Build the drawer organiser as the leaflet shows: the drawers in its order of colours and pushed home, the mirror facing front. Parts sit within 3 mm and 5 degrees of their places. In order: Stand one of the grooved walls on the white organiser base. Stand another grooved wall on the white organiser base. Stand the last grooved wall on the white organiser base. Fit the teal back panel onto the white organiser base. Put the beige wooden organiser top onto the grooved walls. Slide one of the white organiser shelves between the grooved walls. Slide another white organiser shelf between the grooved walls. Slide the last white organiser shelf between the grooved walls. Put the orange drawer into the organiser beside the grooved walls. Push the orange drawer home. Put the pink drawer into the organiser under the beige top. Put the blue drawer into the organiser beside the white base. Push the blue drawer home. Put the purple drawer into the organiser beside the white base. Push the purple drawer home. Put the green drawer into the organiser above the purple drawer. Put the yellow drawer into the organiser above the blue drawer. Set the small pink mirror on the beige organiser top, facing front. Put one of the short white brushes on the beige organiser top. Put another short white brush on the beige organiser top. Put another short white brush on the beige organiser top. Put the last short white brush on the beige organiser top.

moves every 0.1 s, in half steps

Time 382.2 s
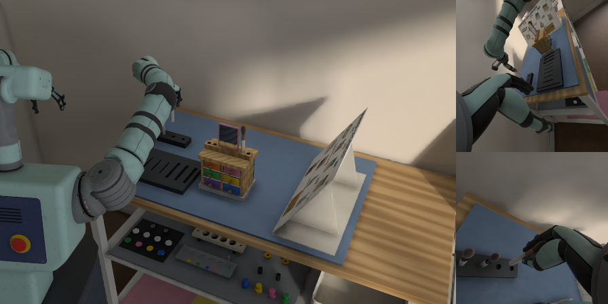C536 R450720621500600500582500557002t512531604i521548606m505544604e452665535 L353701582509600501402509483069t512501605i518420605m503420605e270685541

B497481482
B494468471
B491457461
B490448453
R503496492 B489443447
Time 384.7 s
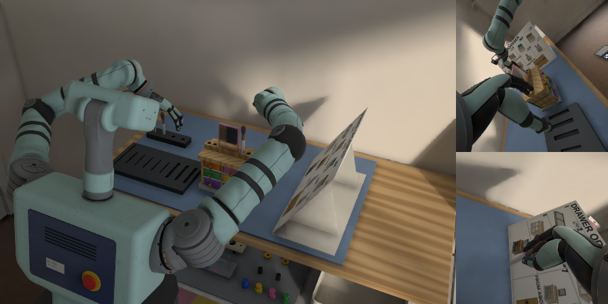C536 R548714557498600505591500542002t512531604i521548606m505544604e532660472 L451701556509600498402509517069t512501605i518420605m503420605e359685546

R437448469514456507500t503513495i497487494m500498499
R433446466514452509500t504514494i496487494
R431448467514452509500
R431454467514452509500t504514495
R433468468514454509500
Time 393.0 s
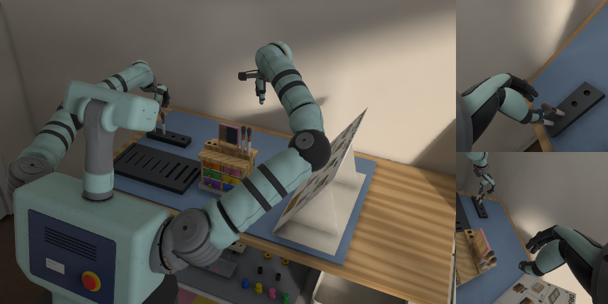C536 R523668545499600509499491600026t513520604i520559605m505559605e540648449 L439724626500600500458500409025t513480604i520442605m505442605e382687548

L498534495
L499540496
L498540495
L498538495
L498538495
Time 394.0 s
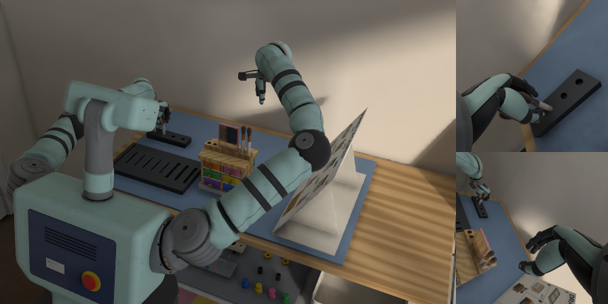C536 R523668545500600509499491600026t513520604i520559605m505559605e540648449 L439741626500600500458500409025t513480604i520442605m505442605e381696548

hold
hold
Lt500498500i500502500m500503500
Lt500496500i500504500m500505500
Lt500496500m500505500
Lt500496500i500504500m500505500
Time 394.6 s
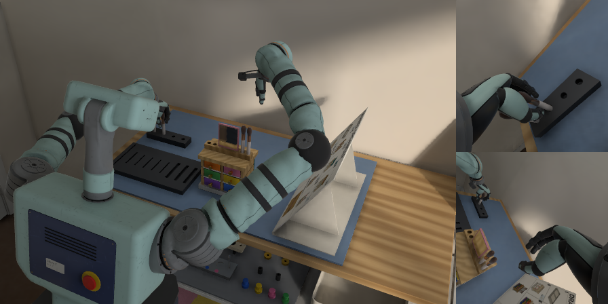C536 R523668545499600509499491600026t513520604i520559605m505559605e540648449 L439741626500600500458500409020t513477604i520444605m505445605e381696548

Lt500496500i500504500m500505500
Li500504500m500505500
Lt500496500i500504500m500505500
Lt500496500i500504500m500505500
Lt500496500i500504500m500505500
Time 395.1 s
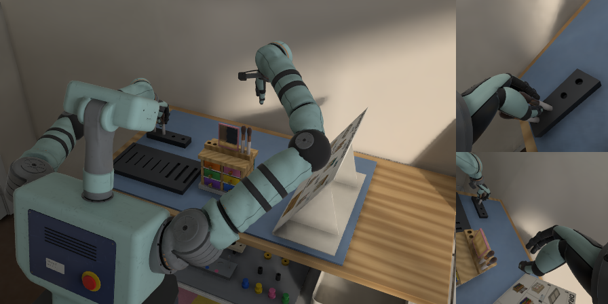C536 R523668545500600509499491600026t513520604i520559605m505559605e540648449 L439741626500600500458500409009t513472604i520450605m505452606e381696548

Lt500498500m500505500
Lt500495498m500502498
Lt501489496i499505498m500503497
Lt501486495i499506498m500504497
Lt501490497i499505498m500502499
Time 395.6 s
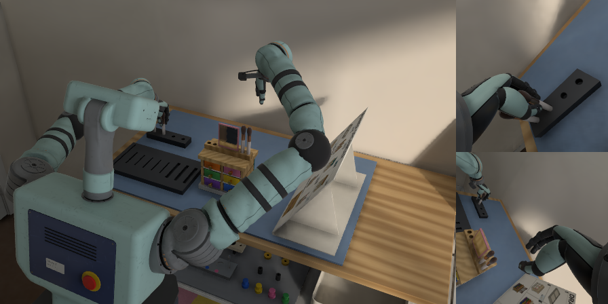C536 R523668545499600509499491600026t513520604i520559605m505559605e540648449 L439741626500600500458500409003t513469604i520451606m505456604e381696548

Li498507497m500503499
Li498508497
Lt501491497
hold
L499488497
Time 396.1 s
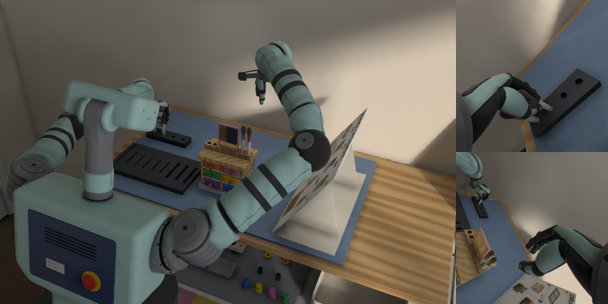C536 R523668545500600509499491600026t513520604i520559605m505559605e540648449 L439741626500600500458500409002t513469604i520451605m505457604e381696548

L499478497
L499470496m500501500
L500466494e505480498
L505464485501498498500
L513458475499496496500
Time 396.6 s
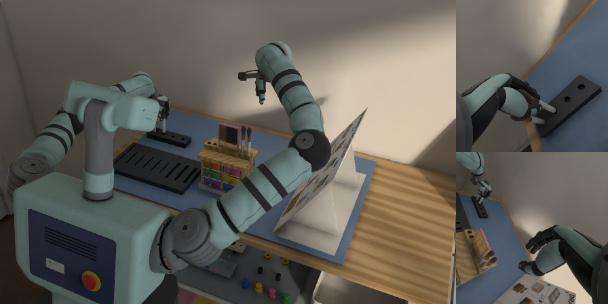C536 R523668545499600509499491600026t513520604i520559605m505559605e540648449 L440733625500600500458500409002t513469604i520450605m505457604e380691548

L529446455498494493500
L542430436497490490500
L553428421497490490500t502489496i498509497
L560434413497490490500t502487496i498510497m500502499
L562440409497490490500t502486495i498511496m499503499
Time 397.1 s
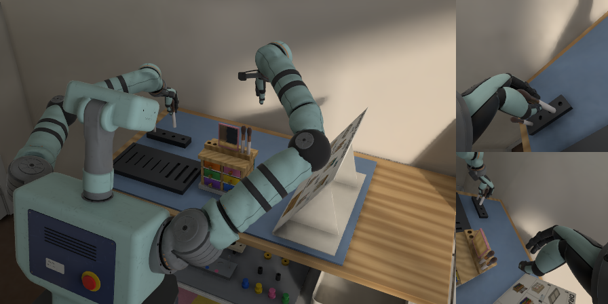C536 R523667545499600509499491600026t513520604i520559605m505559605e540648449 L452717608509600499466502406002t513468604i520450606m505457604e376683548

L564444408497490490500
L565448406494490492500t502486495i497513495m500504499e534464495
L567450405494490492500t503487495m500502499e541460491
L567454405497490490500
L566460402497490490500
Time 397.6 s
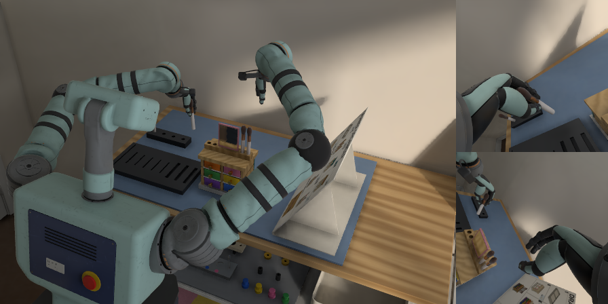C536 R523667545499600509499491600026t513520604i520559605m505559605e540648449 L471703582518598498476502403000t512467604i520450606m505460604e384672546

L563474405497490490500
L560484415497490490500t504487495i498514495m501500500
L544498435498492493500
L528506457498496495500
L512504479
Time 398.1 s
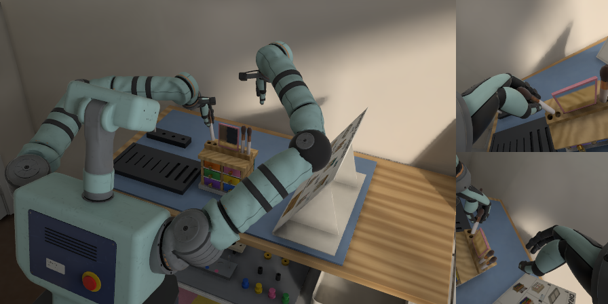C536 R523668545499600509499491600026t513520604i520559605m505559605e540648449 L485701562525597498484502401000t513467604i521450606m506459604e395667542

hold
hold
hold
hold
hold
Li496514494
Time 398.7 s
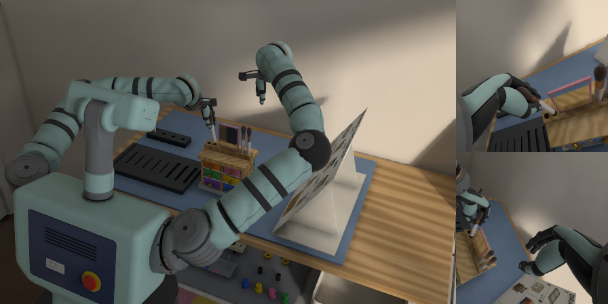C536 R523668545499600509499491600026t513520604i520559605m505559605e540648449 L485701561525597497484501401000t513467604i521450606m506459604e395667542

L496496501
Lt504486495i496515494m499500501
Li497513495
L498498499
Li497514494m500499500
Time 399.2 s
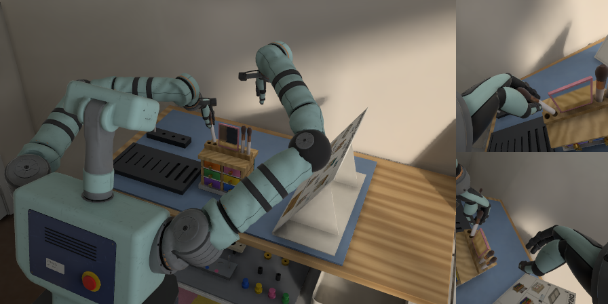C536 R523668545499600509499491600026t513520604i520559605m505559605e540648449 L485702562525597497484501401000t513467604i520450606m505459605e395667542

L497500497501500496500
L493506495500500489500
L492510497500500489500
L494508498
L496506499
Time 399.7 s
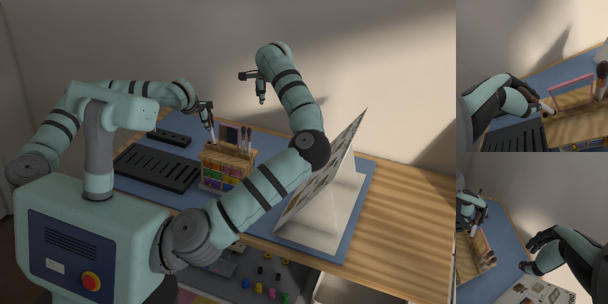C536 R523668545499600509499491600026t513520604i520559605m505559605e540648449 L485704561531595497484502401000t513467604i519449606m505459604e392670544

Lt504487495m501498502
L499500496503500503500
L504498495506500513500
L511498493508500520500
L514500490511500523500
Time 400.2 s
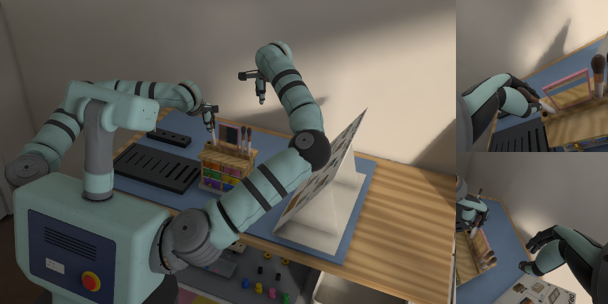C536 R523668545500600509499491600026t513520604i520559605m505559605e540648449 L486705561520598502484505401000t514467604i519449606m505459605e397668542

L514502490512500521500
L509504493507500515500
L501508496504500508500t502487495i499514495m500499500
L499506497503500503500
L499504497i498515494
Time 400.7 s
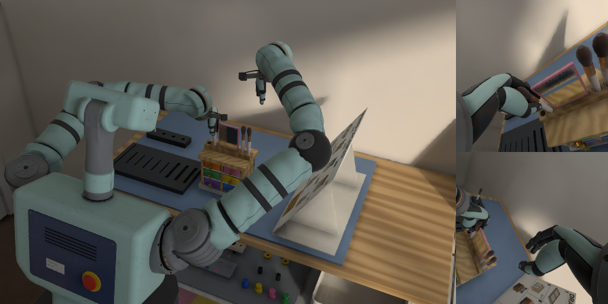C536 R523668545499600509499491600026t513520604i520559605m505559605e540648449 L488707560510599507483509402000t513467604i521450606m505459605e404667539

Li497516493
hold
Li497515494
hold
Lt501494498i498507498
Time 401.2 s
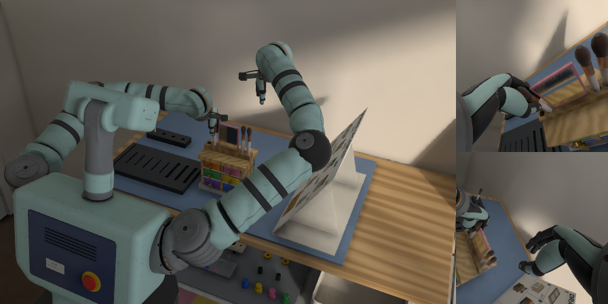C536 R523668545499600509499491600026t513520604i520559605m505559605e540648449 L488707560510599507483509402000t513467604i520450606m505459605e404667539

Lt501500500i501500500
Lt500501500i501499500m500499500
Lt500502500i500499500m500498500
Lt500502500i499499499m500497500
Lt500503500i499498499m500496500
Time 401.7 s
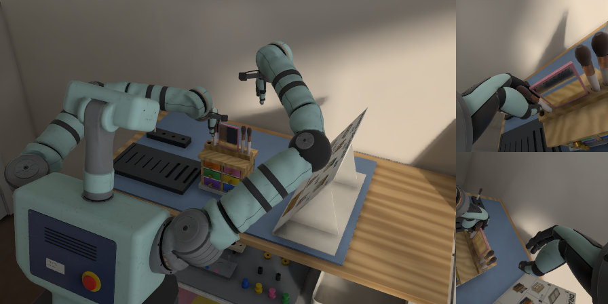C536 R523668545499600509499491600026t513520604i520559605m505559605e540648449 L488708560510599507483509402005t513470604i521447606m505457604e404667539

Lt500509500i500492499m500486500
Lt500510500i500491499m500485500
Li500495500
Li499499500
Lm500498501
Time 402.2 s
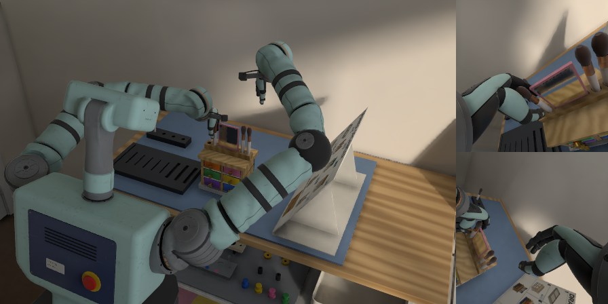C536 R523668545499600509499491600026t513520604i520559605m505559605e540648449 L488708560510599507483509402026t513479604i520440605m505441605e404667539

hold
L496486499i500501500
L496468499
L496446499
L498426499
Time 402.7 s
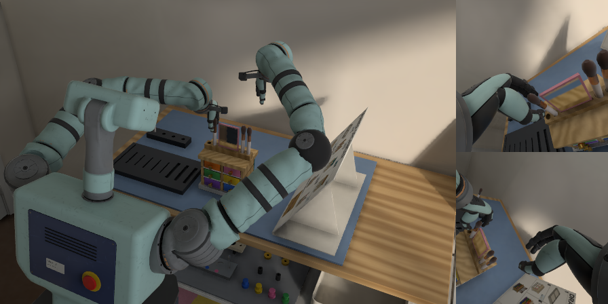C536 R523668545499600509499491600026t513520604i520559605m505559605e540648449 L488699560510599507483509402026t513480604i520441605m505441605e404664538

L492432504
L480458516499498502500
L463480540497494501500
L444492563497494501500
L430504579497492503500
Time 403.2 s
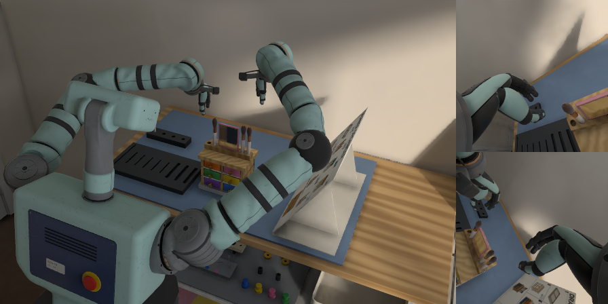C536 R523668545499600509499491600026t513520604i520559605m505559605e540648449 L479692571508600506487507401026t513480604i520441605m505441605e399660539

L423514585497490503500
L423522585499492504500
L423528585499492504500
L426532584497490501500
L426534584497490501500
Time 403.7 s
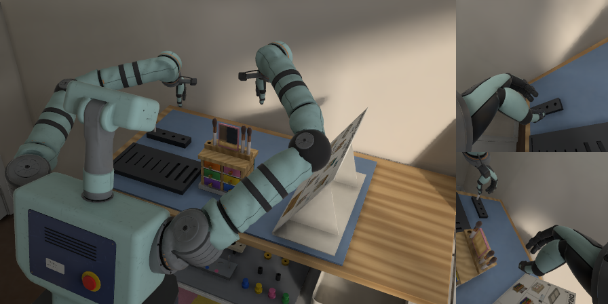C536 R523668545499600509499491600026t513520604i520559605m505559605e540648449 L458700596505600503495503400026t513480604i520441605m505441605e386668545

L426536584499492504500
L427540582499492504500
L430542579499490504500
L430546579499490502500
L433552576499492502500
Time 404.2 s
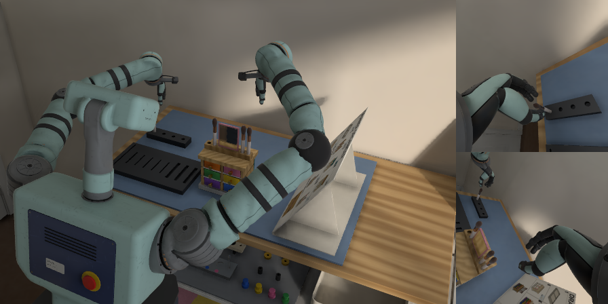C536 R523668545500600509499491600026t513520604i520559605m505559605e540648449 L439713620502600500504500400026t513480604i520441605m505441605e381677547

L438558569499492504500
L452552553499492502500
L469540534502494501500
L485524514502496501500
L496508501
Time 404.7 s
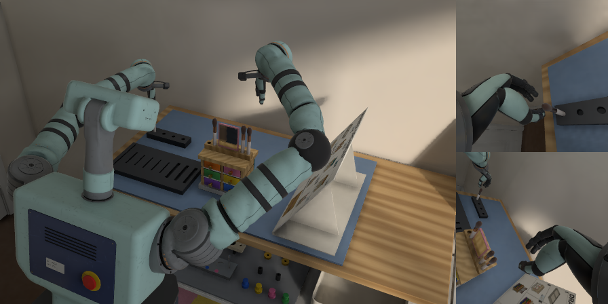C536 R523668545500600509499491600026t513520604i520559605m505559605e540648449 L429724631500600499509499400026t513480604i520441605m505441605e386684547

L499498496
hold
hold
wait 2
L500496494
hold
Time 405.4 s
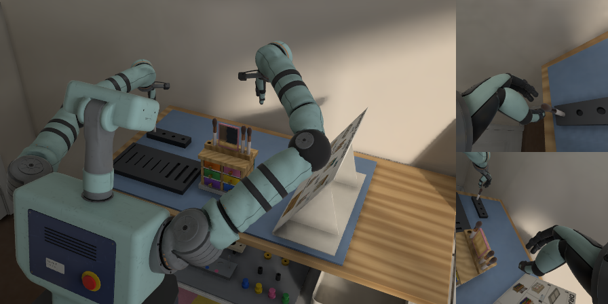C536 R523668545499600509499491600026t513520604i520559605m505559605e540648449 L429724631500600500509500400026t513480604i520441605m505441605e386684547

hold
hold
L498516493
L498534493
L498538495500502500500
L498540495
